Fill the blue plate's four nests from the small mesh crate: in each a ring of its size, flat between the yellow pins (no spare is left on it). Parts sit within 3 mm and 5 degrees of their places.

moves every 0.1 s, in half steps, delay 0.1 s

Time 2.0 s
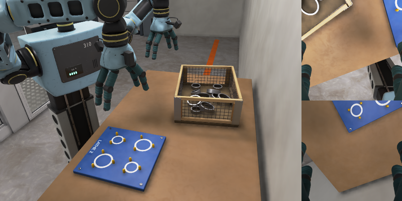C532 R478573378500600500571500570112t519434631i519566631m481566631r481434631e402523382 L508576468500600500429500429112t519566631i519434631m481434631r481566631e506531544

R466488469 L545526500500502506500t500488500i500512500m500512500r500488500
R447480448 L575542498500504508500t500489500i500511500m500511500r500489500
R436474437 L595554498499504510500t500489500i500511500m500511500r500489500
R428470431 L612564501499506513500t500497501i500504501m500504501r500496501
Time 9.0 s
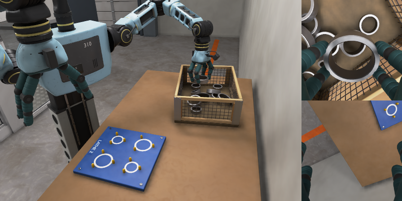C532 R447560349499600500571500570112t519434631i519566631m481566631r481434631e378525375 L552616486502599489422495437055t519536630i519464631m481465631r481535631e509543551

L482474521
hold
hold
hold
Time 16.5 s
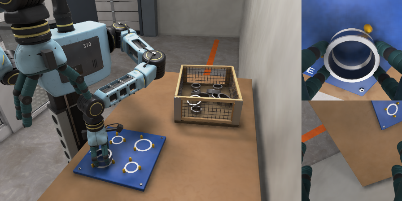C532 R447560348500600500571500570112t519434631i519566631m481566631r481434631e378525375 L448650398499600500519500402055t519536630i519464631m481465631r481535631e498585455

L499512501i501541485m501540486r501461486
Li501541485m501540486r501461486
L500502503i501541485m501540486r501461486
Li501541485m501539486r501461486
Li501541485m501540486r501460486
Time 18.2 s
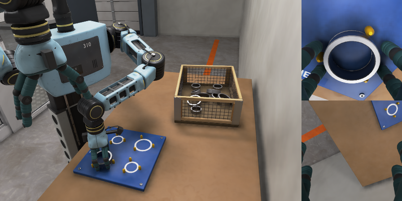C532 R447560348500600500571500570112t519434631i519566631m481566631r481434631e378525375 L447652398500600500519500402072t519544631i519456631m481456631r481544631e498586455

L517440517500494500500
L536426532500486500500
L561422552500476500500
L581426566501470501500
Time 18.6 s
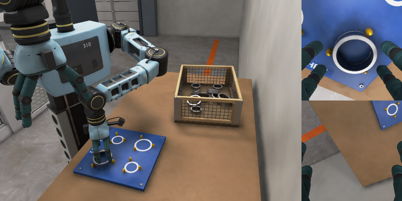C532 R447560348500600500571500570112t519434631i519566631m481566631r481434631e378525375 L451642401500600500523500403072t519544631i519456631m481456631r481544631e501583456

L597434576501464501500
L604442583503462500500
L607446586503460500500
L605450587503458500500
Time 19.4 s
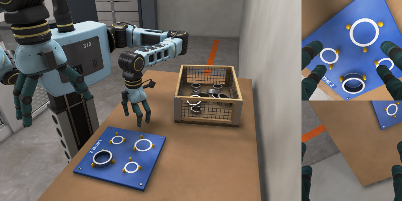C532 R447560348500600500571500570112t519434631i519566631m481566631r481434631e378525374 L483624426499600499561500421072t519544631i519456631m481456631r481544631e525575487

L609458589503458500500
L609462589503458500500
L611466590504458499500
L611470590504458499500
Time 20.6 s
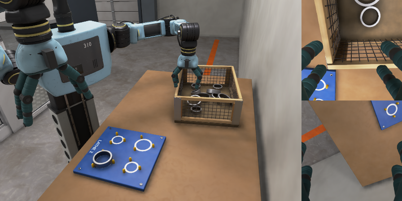C532 R447560349500600500571500570112t519434631i519566631m481566631r481434631e378525374 L536614467498600499598501479072t519544631i519456631m481456631r481544631e522570541

L565534556501474499500
L547538541501480499500
L528530525
L513518513501494499500
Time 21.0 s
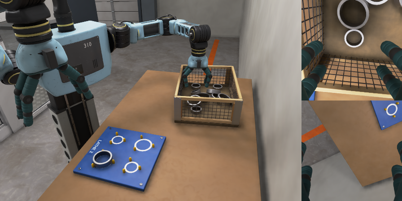C532 R447560349500600500571500570112t519434631i519566631m481566631r481434631e378525374 L547619476498600500600502493072t519544631i519456631m481456631r481544631e518570546

hold
hold
hold
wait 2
L496498499
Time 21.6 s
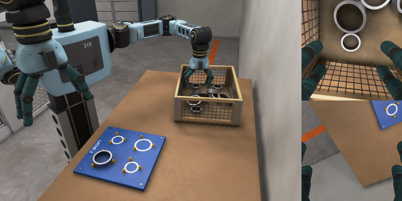C532 R447560349500600500571500570112t519434631i519566631m481566631r481434631e378525375 L548621477499600500600501495072t519544631i519456631m481456631r481544631e518570547

hold
hold
L496498499
hold
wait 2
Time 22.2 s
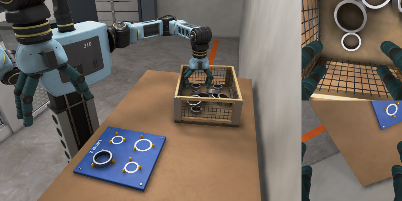C532 R447560349500600500571500570112t519434631i519566631m481566631r481434631e378525375 L548621476499600500600501495072t519544631i519456631m481456631r481544631e518570547

L496518493t500494500i500506500m500506500r500495500
L494538486
L493564479t500494500r500495500
L493578476t500495500i500505500m500505500r500495500e513510482
L494584477500500497500i500505500m500505500r500495500e513510479
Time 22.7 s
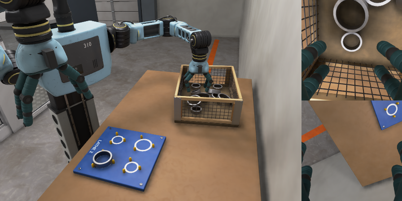C532 R447560349500600500571500570112t519434631i519566631m481566631r481434631e378525375 L547628474499600500600501495061t519538631i519461631m481461631r481540631e519572545

L493582482t500496500i500507500m500507500r500494500
L494574489t500487498i500520497m500520497r500480497
L494566494t500496500i500507500m500507500r500493500
L497558497t500502501i500497501m500497501r500502501
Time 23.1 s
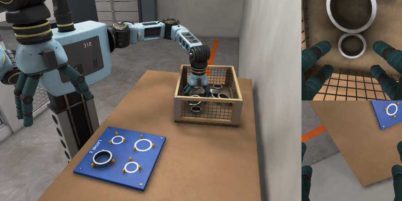C532 R447560349500600500571500570112t519434631i519566631m481566631r481434631e378525374 L547639471499600501600501495047t519532630i519469631m481469631r481532631e521573542

L497550500i500491501r500509501
L499538501
L497528500m500496500
L497516500
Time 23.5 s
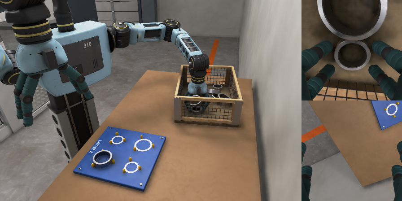C532 R447560349500600500571500570112t519434631i519566631m481566631r481434631e378525374 L546648471500600501600500495050t519534631i519467631m481467631r481533631e521575541

Li500499500
L499502501
hold
hold
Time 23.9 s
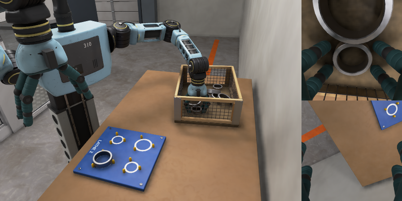C532 R447560349500600500571500570112t519434631i519566631m481566631r481434631e378525374 L547651471500600500600500495052t519534631i519466631m481465631r481535631e521576541

hold
Lt500494500i500506500m500506500r500494500
Lt500497500i500504500m500505500r500496500
Lt500486497i500520496m500520496r500480496
Lt500495500i500505500m500505500r500495500
Lt500495500i500504500m500505500r500496500
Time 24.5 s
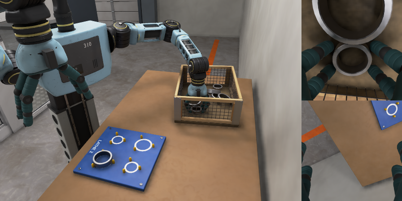C532 R447560349500600500571500570112t519434631i519566631m481566631r481434631e378525374 L547651471500600500600500495040t519529631i519472631m481472631r481529631e521576541

Lt499492498i500513497m500513497r500486497
Lt499480493i500531488m500532487r500468488
Lt500470486i500544475m500544474r500455475
L497496500r500457475
L497488500t500473488i500542476m500542476r500458476
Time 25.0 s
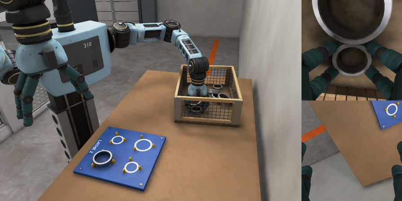C532 R447560349500600500571500570112t519434631i519566631m481566631r481434631e378525374 L547651471500600500600500495031t519524630i519476631m481476631r481524631e521576541

L497476500t499474489i500541477m500541477r500459477
L499458501t499475489i500540478r500460478
L497442500
L496422499
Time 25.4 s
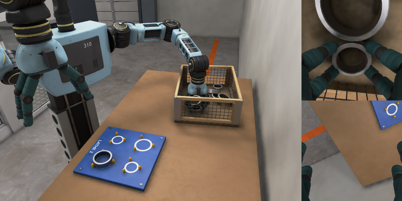C532 R447560349500600500571500570112t519434631i519566631m481566631r481434631e378525374 L547648471500600500600500495031t520523630i519476631m481476631r481524631e521575541

L491406494t499476490m500540478
L489392489
L484386485
L483390483
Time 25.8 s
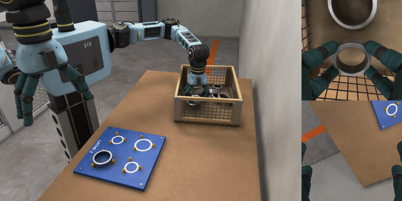C532 R447560349500600500571500570112t519434631i519566631m481566631r481434631e378525374 L546634470500600500600500495031t520523630i519476631m481476631r481524631e521573542

L483400486r500461479
L484414487
L487428490
L493452493
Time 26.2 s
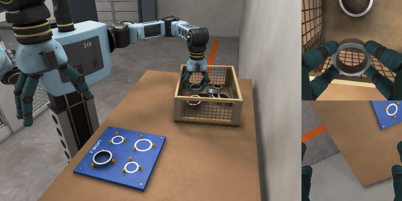C532 R447560349500600500571500570112t519434631i519566631m481566631r481434631e378525374 L544618468500600500600500495031t520523630i519476630m481476631r481524631e522570541

L494474497
hold
hold
hold
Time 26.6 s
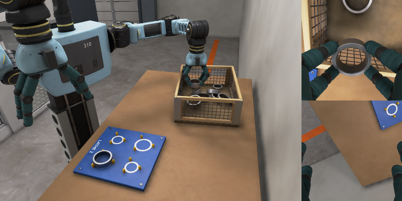C532 R447560349500600500571500570112t519434631i519566631m481566631r481434631e378525374 L543612467500600500600500495031t520523630i519476630m481476631r481524631e522569539

L482498482500502500500
L463500461500504500500
L440502432500508500500e522498449
L423504416500510500500e527498433
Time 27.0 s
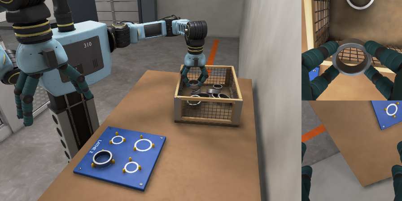C532 R447560349500600500571500570112t519434631i519566631m481566631r481434631e378525374 L540612463500600500600500494031t520523630i519476630m481476631r481524631e523570538

L412506401500510500500e529498414
L405512397500510500500e526502402
L402518394499510501500
L402524394499512501500
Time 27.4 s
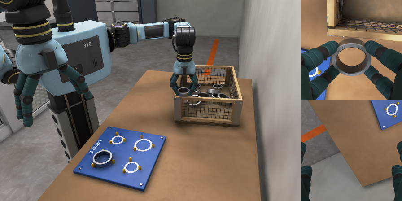C532 R447560348500600500571500570112t519434631i519566631m481566631r481434631e378525374 L527614448500600501599500488031t520523630i519476630m481476631r481524631e527569525

L402530394499512501500
L403536393497512500500
L405540394497510500500
L405544397497510500500
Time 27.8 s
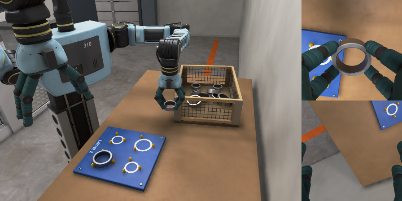C532 R447560348500600500571500570112t519434631i519566631m481566631r481434631e378525374 L511619430500600501598500482031t520523630i519476630m481476631r481524631e529571506

L405546397499510501500
L406548399499510501500
L408548397499510501500
L408548397497510500500
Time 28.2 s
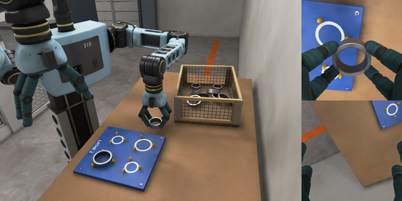C532 R447560348500600500571500570112t519434631i519566631m481566631r481434631e378525374 L497627413499600501597501476031t520523630i519476630m481476631r481524631e525575487

L412548401497510500500
L415546407497510500500
L425544420497510500500
L437542432497508500500
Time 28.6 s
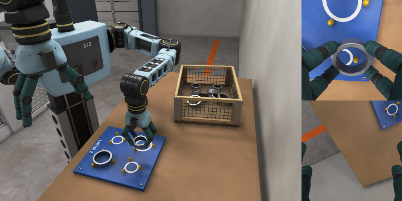C532 R447560348500600500571500570112t519434631i519566631m481566631r481434631e378525374 L482634397499600502596501471031t520523630i519476630m481476631r481524631e515578469

L456542454t499477491i501540478m501540478r501461478
L474540472
L487528487497502500500
hold
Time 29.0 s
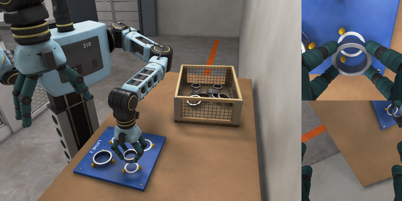C532 R447560348500600500571500570112t519434631i519566631m481566631r481434631e378525374 L475641389499600501595501468031t520523630i519476630m481476631r481524630e506581460

hold
L500500503
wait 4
L503498506
hold
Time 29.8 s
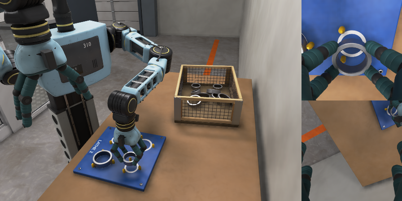C532 R447560348500600500571500570112t519434631i519566631m481566631r481434631e378525374 L475643389499600500595501468031t520523630i519476630m481476631r481524630e505582459

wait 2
Li501540477m501540478r501461478
hold
Li501540477m501540478r501461478
L500504503i501540478m501540478r501460478
L497516503497498500500i501540478m501540478r501460478
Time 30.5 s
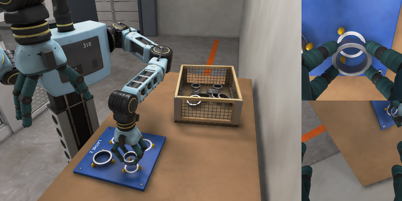C532 R447560348500600500571500570112t519434631i519566631m481566631r481434631e378525374 L475643389499600500595501468031t520523630i519476630m481476631r481524630e505582459

L497528503i501540478m501540478r501460478
L497532503496498501500i501540478m501540478r501460478
L500530503i501540478m501540478r501460478
L500526503i501540478m501540478r501460478
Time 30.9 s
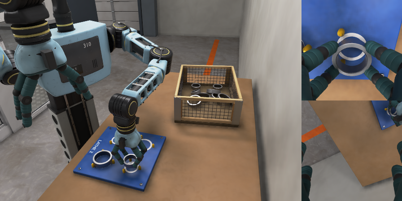C532 R447560348500600500571500570112t519434631i519566631m481566631r481434631e378525374 L475646389499600499595501468031t520523630i519476630m481476631r481524630e505584460

L500522503i501540478m501540478r501460478
L500518503i501540478m501540478r501460478
L499512504i501540478m501540478r501460478
Li501540478m501540478r501460478
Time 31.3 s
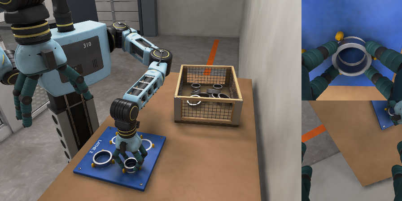C532 R447560348500600500571500570112t519434631i519566631m481566631r481434631e378525374 L475650389499600499595501469031t520523630i519476630m481476631r481524630e505586460

L500502503i501540478m501540478r501460478
Li501540478m501540478r501461478
L500500503i501540478m501540478r501460478
Li501540478m502540478r502460478
Lt499482494i501532485m501532485r501468485
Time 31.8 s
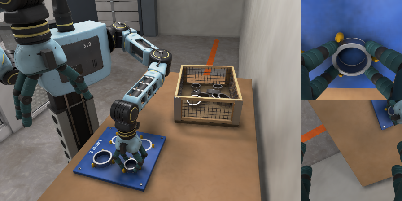C532 R447560348500600500571500570112t519434631i519566631m481566631r481434631e378525374 L475651389499600499595501469031t520523630i519476630m481476631r481524630e504586460

Lt500494499i500512497m500512497r500488497
Lt500501500i500499500m500499500r500501500
Lt500503500i500497500m500497500r500503500
Lt500504500i500495500m500495500r500504500
Lt499518500i500483500m500482500r500517500
L500500503t499522500i500479500m500478499r500521500
Lt499516501i500484500m500484500r500516500
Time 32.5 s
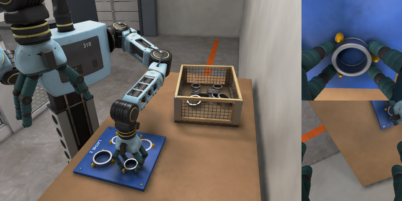C532 R447560348500600500571500570112t519434631i519566631m481566631r481434631e378525374 L475651389499600499595501469045t520531630i519469631m481469631r481531631e505586460

Lt500506501i500493500m500493500r500507500
hold
L500496503t500499500
L501480504
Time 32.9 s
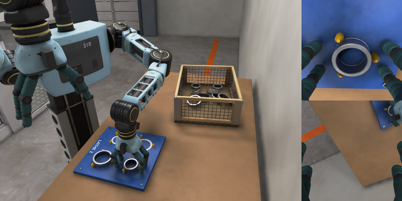C532 R447560348500600500571500570112t519434631i519566631m481566631r481434631e378525374 L475652389499600499595501469075t519546631i519455631m481454631r481546631e505586460

L503458508
L517436525501506499500
L531422545503512497500
L551420570504520496500
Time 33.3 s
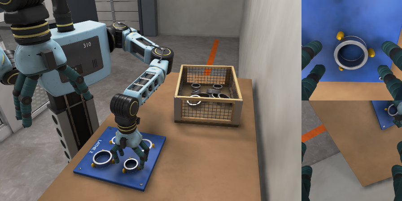C532 R447560348500600500571500570112t519434631i519566631m481566631r481434631e378525374 L476645391499600499594500467074t519545631i519455631m481454631r481546631e506584461

L567424589506526494500
L577430601507530493500
L581438608510532493500
L583442613513532493500
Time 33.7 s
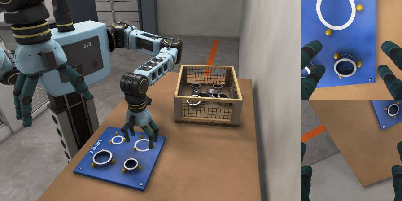C532 R447560348500600500571500570112t519434631i519566631m481566631r481434631e378525374 L487633404502600500589498455074t519545631i519455631m481454631r481545631e516578471

L583446613513532493500
L584448614513532493500
L584450614511532494500e533468603
L584452614513534496500e527470606
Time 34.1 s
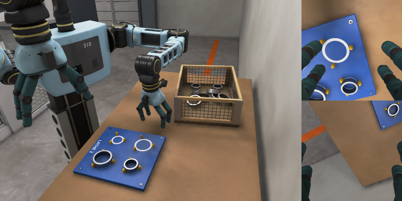C532 R447560348500600500571500570112t519434631i519566631m481566631r481434631e378525374 L500624422507600505579498439075t519545631i519455631m481454631r481545631e525573487

L584454614514534494500e518470607
L585458616514534494500
L587462617514534494500
L587468617516534496500
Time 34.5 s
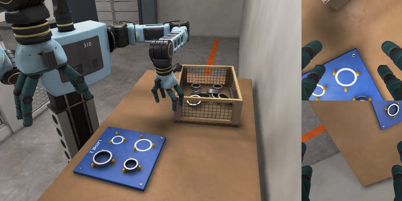C532 R447560348500600500571500570112t519434631i519566631m481566631r481434631e378525374 L514617440511599509567499426075t519545631i519455631m481454631r481545631e529568506

L587474617516534496500
L588482618516534496500
L588490618516534496500
L588498618517532497500
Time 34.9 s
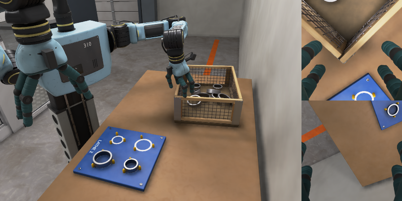C532 R447560349500600500571500570112t519434631i519566631m481566631r481434631e378525374 L528613458515598514551504414075t519545631i519455631m481454631r481545631e527567524

L584504614516532499500
L577510604514530497500
L568518593513526499500
L554526573511520497500
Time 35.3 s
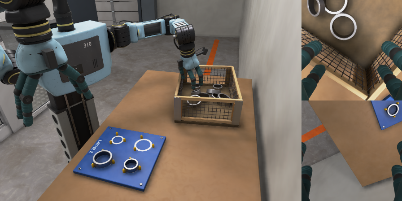C532 R447560349500600500571500570112t519434631i519566631m481566631r481434631e378525374 L542614476519597518536510407075t519545631i519455631m481454631r481545631e522568540

L538532555508516497500
L523526534
hold
hold
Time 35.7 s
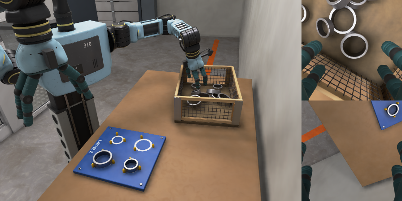C532 R447560349500600500571500570112t519434631i519566631m481566631r481434631e378525374 L548619484521596520528514405075t519545631i519455631m481454631r481545631e518569547

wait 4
L496498499
hold
hold
hold
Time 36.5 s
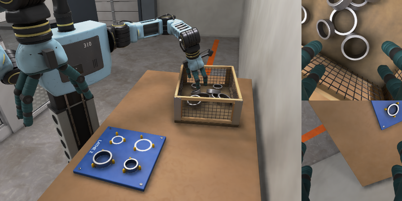C532 R447560349500600500571500570112t519434631i519566631m481566631r481434631e378525374 L549619485521595521528514405075t519545631i519455631m481454631r481545631e518569548

hold
L493524499
L489552500
L483582500
L482594502500500503500
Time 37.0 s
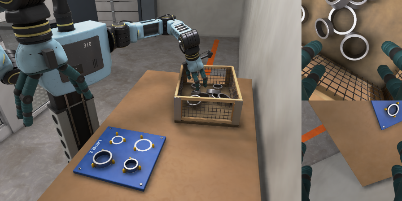C532 R447560349500600500571500570112t519434631i519566631m481566631r481434631e378525374 L548622484521595521528514405075t519545631i519455631m481454631r481545631e518570547

L483596503
L487590504
L493578507
L500564508
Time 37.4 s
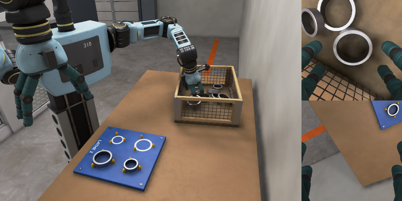C532 R447560349500600500571500570112t519434631i519566631m481566631r481434631e378525374 L546637485520596521528515405074t519545631i519455631m481454631r481545631e518572547

L503550508
L503536508
L501522504
L499510504
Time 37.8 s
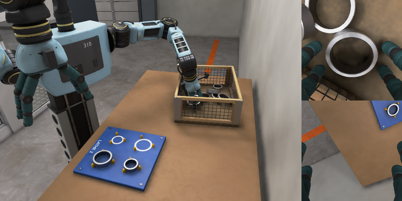C532 R447560349500600500571500570112t519434631i519566631m481566631r481434631e378525374 L546647486520596521528515405074t519545631i519455631m481454631r481545631e518574546

L499502501
hold
hold
Lt500488500i500512500m500511500r500488500
hold
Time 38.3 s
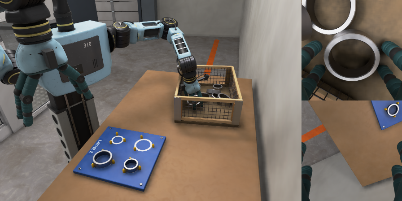C532 R447560349500600500571500570112t519434631i519566631m481566631r481434631e378525374 L546648486520596521528515405074t519545631i519455631m481454631r481545631e518574546

Lt500489500i500511500m500511500r500489500
Lt500496499i500509499m500508499r500492499
Lt500483497i500528494m500526495r500474495
Lt500472492i500545484m500543485r500458485
L497492500t500469490i500548481m500546482r500454481
L494480497t499470491i500546482m500544483r500456482
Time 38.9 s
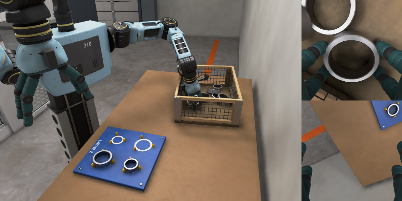C532 R447560349500600500571500570112t519434631i519566631m481566631r481434631e378525374 L546648486520596521528515405056t519536631i519464631m481464631r481535631e518574546

L494458494t499473492i500544483m500542484r500458484
L494436492t499475493i500541485m500539486r500461486
L494410489496500504500t499477494i500539487m500537488r500464488
L491388483487500510500t499478495i500538488m500536489r500465489
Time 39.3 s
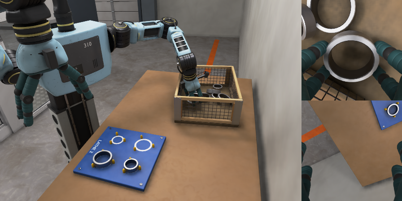C532 R448560349500600500571500570112t519434631i519566631m481566631r481434631e378525374 L546644485520596521528515405055t519535630i519464631m481464631r481535631e518573547

L489376477482500516500i500537488m500535489
L484376473480500520500r500466489
L486386475480500520500
L486402477482502518500
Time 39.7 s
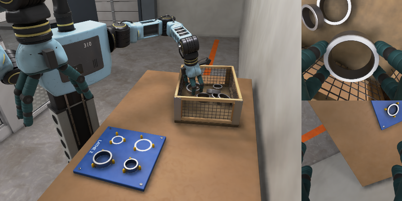C532 R447560349500600500571500570112t519434631i519566631m481566631r481434631e378525374 L545626482514598513527509404055t519535630i519464631m481464631r481535631e517570549

L489426483486502514500
L491456489
hold
hold
